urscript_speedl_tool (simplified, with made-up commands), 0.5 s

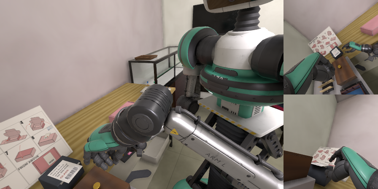R -264 474 444, -82 35 -45, -46 -87 15, 17, tips 15 24 124, 15 69 125, 6 43 74, -10 40 66, -21 39 59. L -102 284 255, -11 99 7, 88 13 -46, 0, tips 15 -41 124, 21 -51 126, 4 -49 125, -12 -51 121, -28 -90 109. Base. Camera 563, -4 41 91, 99 10 0

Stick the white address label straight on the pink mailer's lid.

right: speedl(in_tool([0.011, 0.000, 0.030, 0.00, 0.00, 0.00]), a=5)
right: rq_move(211)
right: set_thumb([0.000, 0.000, 0.000])
right: set_index([0.000, 0.000, 0.000])
right: set_middle([0.000, 0.000, 0.000])
right: set_ring([0.000, 0.000, 0.000])
right: set_little([0.000, 0.000, 0.000])
left: speedl(in_tool([0.000, 0.000, 0.000, 0.00, 0.00, 0.00]), a=5)
left: rq_move(255)
left: set_thumb([0.000, 0.000, 0.000])
left: set_index([0.000, 0.000, 0.000])
left: set_middle([0.000, 0.000, 0.000])
left: set_ring([0.000, 0.000, 0.000])
left: set_little([0.000, 0.000, 0.000])
set_base([0.000, 0.000, 0.000])
